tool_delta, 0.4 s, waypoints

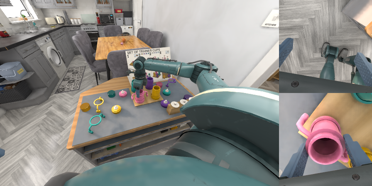R 2 420 484, 0 100 0, 34 0 94, 62. L -460 314 49, 0 100 -1, 71 1 70, 110. Base. Head -38 41. Camera 513, 0 66 75, 100 0 0

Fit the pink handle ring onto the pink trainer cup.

R500500501500500500516 L500500500 B500500500 E501500
